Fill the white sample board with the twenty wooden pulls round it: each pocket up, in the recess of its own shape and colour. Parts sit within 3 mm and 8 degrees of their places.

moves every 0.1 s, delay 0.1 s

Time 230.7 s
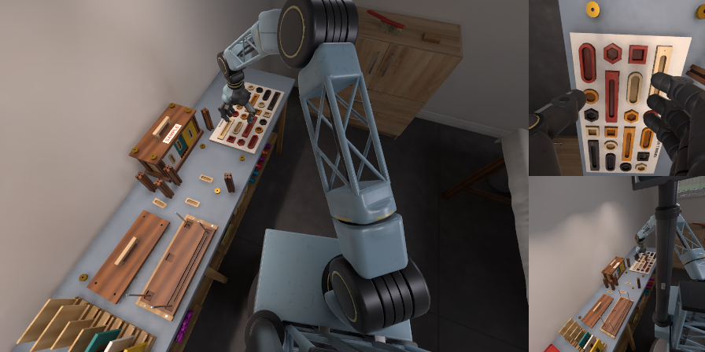C561 R470697437500600500407500536079t500448676i530550678m500550678r470550678e523561359

hold
hold
hold
hold
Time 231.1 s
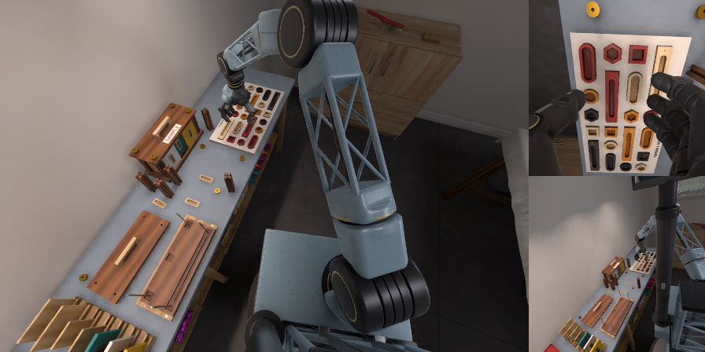C561 R470697437500600500407500536079t500448676i530550678m500550678r470550678e523561359

hold
hold
hold
hold
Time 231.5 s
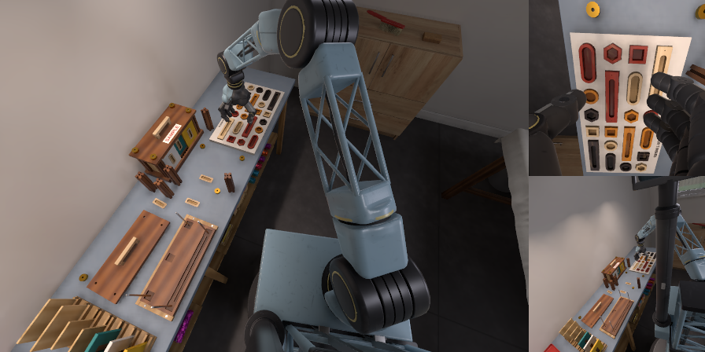C561 R470697437500600500407500536079t500448676i530550678m500550678r470550678e523561359

done
